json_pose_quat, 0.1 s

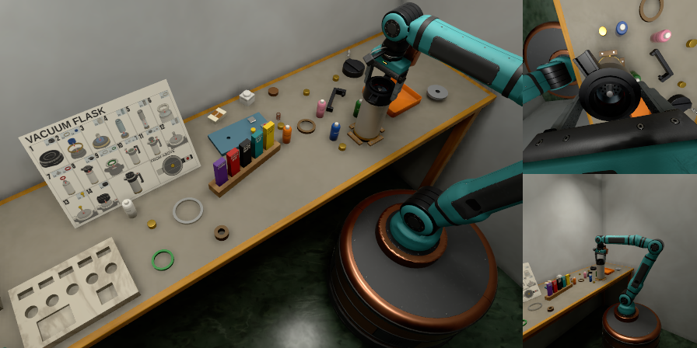R 365 74 209, 0 1 -100, 97 23 0, 95. Camera -294 839 1017, 53 -28 -80, -46 -89 1
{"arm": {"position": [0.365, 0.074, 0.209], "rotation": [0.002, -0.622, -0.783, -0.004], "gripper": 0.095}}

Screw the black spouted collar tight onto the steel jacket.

{"arm": {"position": [0.365, 0.074, 0.208], "rotation": [0.001, -0.816, -0.578, -0.004], "gripper": 0.085}}
